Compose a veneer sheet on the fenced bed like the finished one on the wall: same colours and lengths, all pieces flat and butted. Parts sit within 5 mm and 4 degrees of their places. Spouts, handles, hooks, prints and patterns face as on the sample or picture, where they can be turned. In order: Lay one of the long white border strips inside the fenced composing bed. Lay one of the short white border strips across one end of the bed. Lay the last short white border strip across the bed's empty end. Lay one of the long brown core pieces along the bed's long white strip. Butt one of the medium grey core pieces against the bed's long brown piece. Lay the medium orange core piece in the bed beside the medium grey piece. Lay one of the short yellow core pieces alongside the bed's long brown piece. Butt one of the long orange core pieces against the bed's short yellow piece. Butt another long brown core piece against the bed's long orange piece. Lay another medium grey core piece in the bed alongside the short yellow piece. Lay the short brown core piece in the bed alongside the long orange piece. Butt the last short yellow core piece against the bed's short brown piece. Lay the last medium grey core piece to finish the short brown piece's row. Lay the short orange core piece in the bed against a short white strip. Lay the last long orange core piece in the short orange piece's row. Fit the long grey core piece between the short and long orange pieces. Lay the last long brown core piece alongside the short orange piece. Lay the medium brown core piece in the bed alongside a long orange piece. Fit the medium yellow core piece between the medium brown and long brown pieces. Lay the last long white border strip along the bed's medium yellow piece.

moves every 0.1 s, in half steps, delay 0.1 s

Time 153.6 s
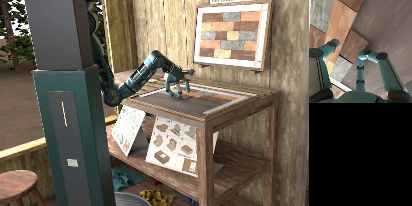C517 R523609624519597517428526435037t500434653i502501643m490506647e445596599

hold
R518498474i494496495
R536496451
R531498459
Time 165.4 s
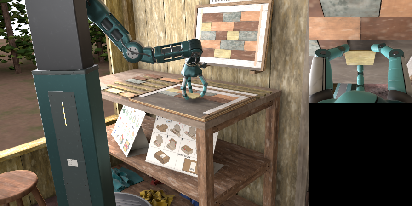C517 R539605613504600505521504402067t500459652i535520652m462522653e474546596

R502512496
hold
R500502500
hold
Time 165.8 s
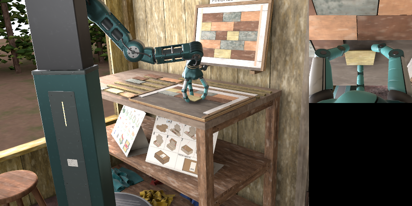C517 R540607611504600504521503402067t500459652i535520652m462522653e475545595

hold
hold
R500500500
R502502500498500500500
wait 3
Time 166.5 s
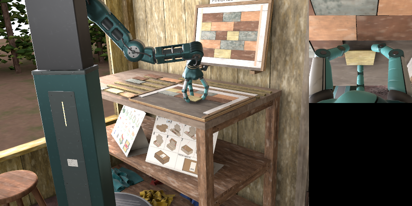C517 R540607611504600503521502402067t500459652i535520652m462522653e476545595

Ri497498499m506496499
Rt500499500i500500499m503498500
R500498500t500496500i504502500m499500500
Rt500495500i505503500m498501500
Rt500495500i505503500
Rt500497500i503502500
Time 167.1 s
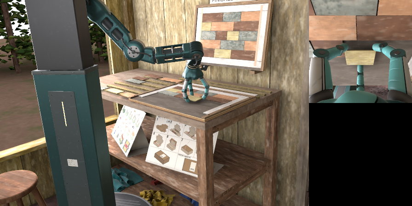C517 R540607611504600503521502402074t500455652i538522652m460523653e476545595

Rt500499500
hold
R502500500502500498500
R506498500505500494500
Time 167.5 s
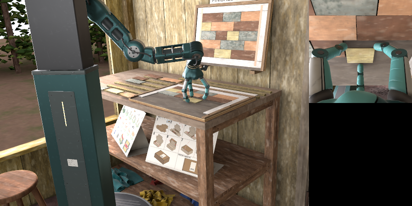C517 R540607611504600503521502402077t500453652i540523652m460523653e476545595

R510496503507500493500
R513498513
R516500519
R516500519
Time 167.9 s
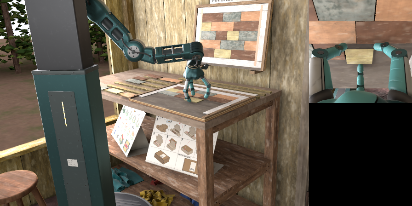C517 R542607613508599507521505402077t500453652i540523652m460523653e476545595

R511500513
R505500508
hold
hold
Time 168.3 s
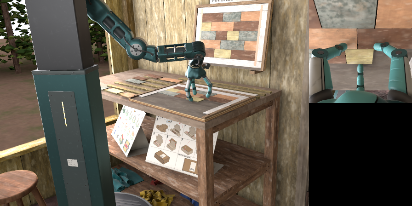C517 R544607615507599507521505402077t500453652i540523652m460523653e478543596

hold
R506490498
R513480493
R539474485502500498500
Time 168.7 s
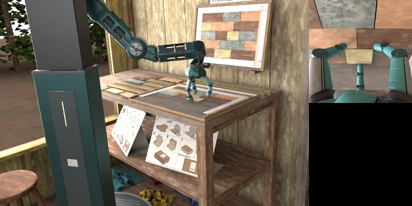C517 R545605615508599507521505402077t500453652i540523652m460523653e478543596

R563476483504500496500
R563480485
R547490488502500498500
R524498494
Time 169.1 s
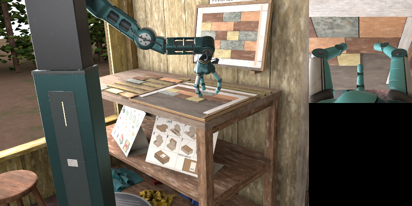C517 R556601612509599509521507403077t500453652i540523652m460523653e489533594

R508498497
hold
hold
hold
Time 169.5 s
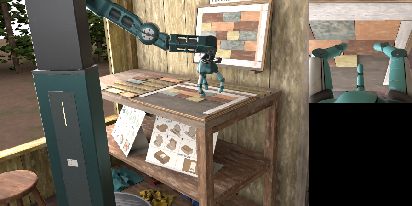C517 R558601611510599509521507403077t500453652i540523652m460523653e493528593

R500500500
Re494522500
Re490536501
R498500502e492536501
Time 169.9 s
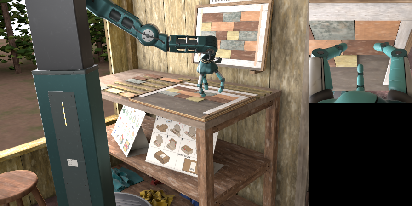C517 R558601611510599509521507403077t500453652i540523652m460523653e492529593

Re496522500
R500500500
hold
hold
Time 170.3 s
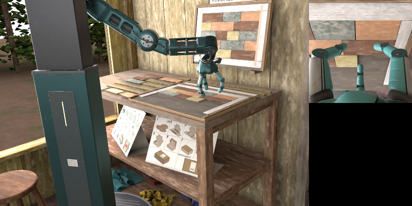C517 R558601611510599509521507403077t500453652i540523652m460523653e491535593

hold
R500506500
R500512500
R500520502
R500524502
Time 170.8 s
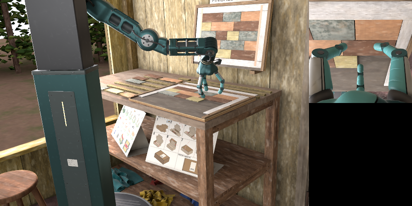C517 R558602611510599509521507403077t500453652i540523652m460523653e492534593

R496520504
R493512507
R491506509
R493502507
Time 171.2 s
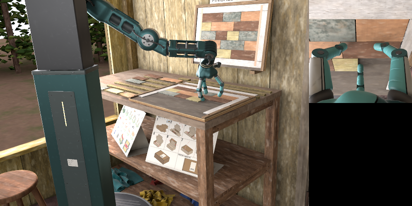C517 R557606612510599509521507403077t500453652i540523652m460523653e492534594

hold
R498500502
hold
hold
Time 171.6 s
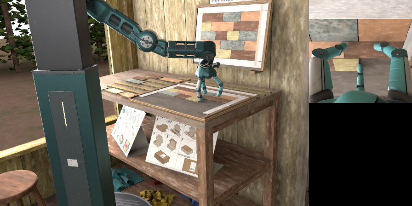C517 R557606613510599509521507403077t500453652i540523652m460523653e491536594

hold
R502494498t500498500i502501500m498501500
R502488496
R494480500
R483478509
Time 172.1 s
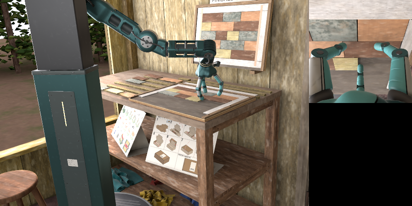C517 R557604613510599509521507403080t500452652i542524652m459524653e490536594

R479478516
R479484514
R487492509
hold
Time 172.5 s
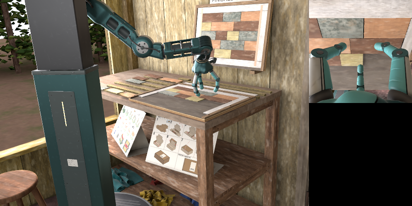C517 R553600615510599509521507403080t500452652i542524652m458524653e485541595

R500500500
hold
hold
Re500494500
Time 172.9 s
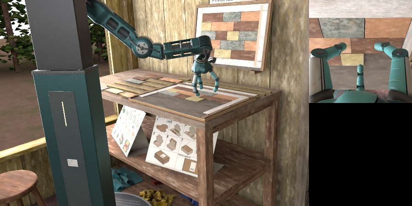C517 R553601616510599509521507403080t500452652i542524652m458524653e485542595

Re500484500
Re500476500
Re500476500
R500500500
